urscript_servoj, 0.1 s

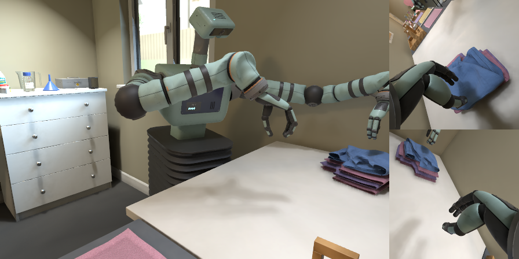R joints 88 46 -49 99 96 -82 42, 576 -9 203, 6 6 -100, 64 77 9, 24, tips 13 21 104, 18 58 105, 3 58 105. L joints 63 68 -15 58 137 -130 -26, 566 469 144, -5 17 -98, -26 95 17, 37, tips 12 -15 104, 18 -64 106, 3 -64 105. Torso joints 149. Base. Camera 1052 -501 366, -87 44 -23, 45 89 1
servoj([1.5359, 0.8008, -0.8511, 1.7252, 1.6741, -1.4242, 0.7418]) # right
rq_move(178) # right
set_thumb([0.013, 0.021, 0.104]) # right
set_index([0.018, 0.058, 0.105]) # right
set_middle([0.003, 0.058, 0.105]) # right
servoj([1.1050, 1.1844, -0.2701, 1.0184, 2.3973, -2.2676, -0.4584]) # left
rq_move(139) # left
set_thumb([0.012, -0.015, 0.104]) # left
set_index([0.018, -0.064, 0.106]) # left
set_middle([0.003, -0.064, 0.105]) # left
set_torso([0.149])
set_base([0.000, 0.000, 0.0000])

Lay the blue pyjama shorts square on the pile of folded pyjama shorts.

servoj([1.5226, 0.8113, -0.8422, 1.7221, 1.6799, -1.4152, 0.7217]) # right
servoj([1.1162, 1.1789, -0.2797, 1.0224, 2.3957, -2.2686, -0.4447]) # left
rq_move(140) # left
set_thumb([0.012, -0.014, 0.104]) # left
set_index([0.018, -0.064, 0.105]) # left
set_base([0.011, -0.030, 0.0004])
